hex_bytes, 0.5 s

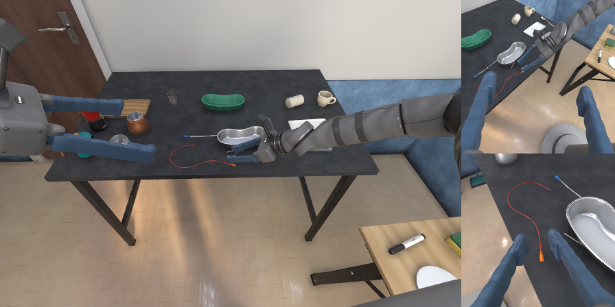R 13 580 521, -77 58 29, 35 1 93, 32. L -171 255 286, 64 58 50, 59 4 -80, 124. Camera 645, 0 74 67, 100 0 0

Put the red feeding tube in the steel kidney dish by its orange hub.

7168018507DC8057FCBD7800800800800800800000
